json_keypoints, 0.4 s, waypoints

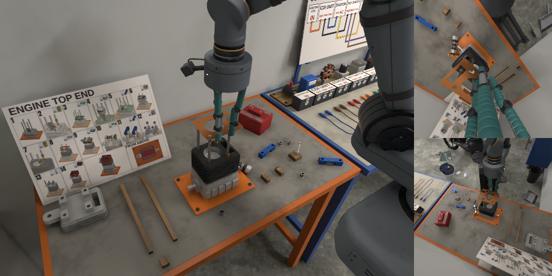R 470 232 259, 0 0 -100, -100 0 0, 29. Base. Camera 34 542 684, 65 -39 -65, -50 -87 2
{"arm": {"points": [470.5, 232.2, 379.4, 495.0, 232.4, 259.4, 446.0, 232.3, 259.4]}, "base": [0.0, 0.0, 0.000]}

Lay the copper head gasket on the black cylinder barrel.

{"arm": {"points": [470.4, 232.4, 372.2, 480.5, 232.5, 252.2, 460.5, 232.5, 252.2]}, "base": [0.0, 0.1, 0.000]}
